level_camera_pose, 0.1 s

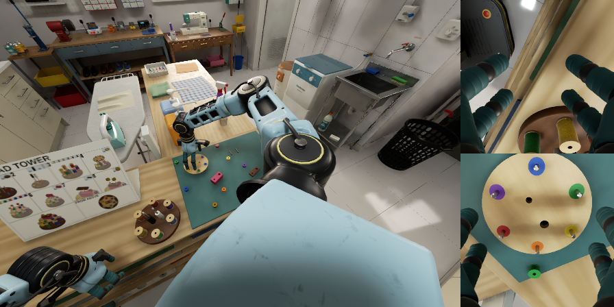R -182 609 472, 0 100 0, -9 0 -100, 101, tips 19 -59 131, 19 59 131, -19 59 131, -19 -58 131. L -374 605 16, 0 100 0, -78 0 62, 48, tips 19 32 131, 19 -32 131, -19 -32 131, -19 32 131. Base. Head -60 50. Camera 682, 0 77 63, 100 0 0
R455652368500600500491500400101t500500500i500500500m500500500r500500500 L407651254500600500422500562048t500500500i500500500m500500500r500500500 B500500500 E500500

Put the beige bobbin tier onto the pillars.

R455654368500600500491500400101r500500501 Lr500501500
